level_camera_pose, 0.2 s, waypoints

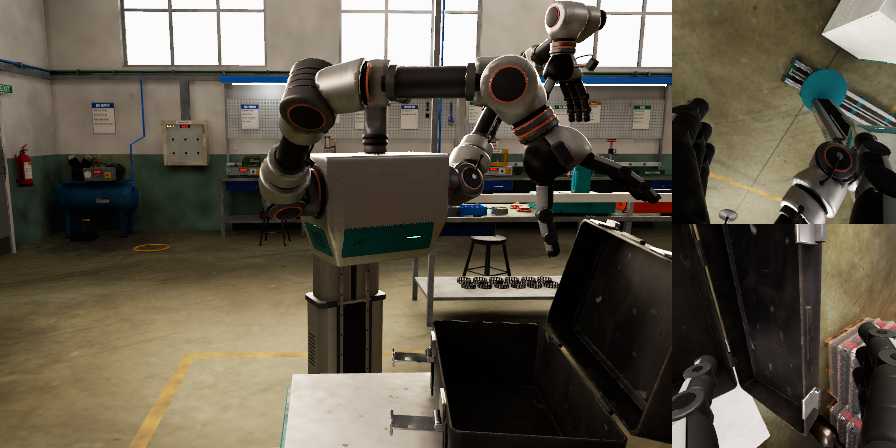R 376 125 776, 56 83 -8, 82 -56 -10, 126, tips 0 -73 146, 23 73 147, 0 74 147, -23 74 147. L 559 -41 1389, 0 100 0, -90 0 -44, 126, tips 0 76 145, 23 -74 147, 0 -74 147, -23 -74 147. Base. Camera 481, 0 17 99, 100 0 0
R594531444556583492582444490126t500500500i500500500m500500500r500500500 L640490597500600500410500456126t500500500i500500500m500500500r500500500 B500500500

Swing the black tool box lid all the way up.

R587523445555583493582444490126t500497499i500501500r500501500
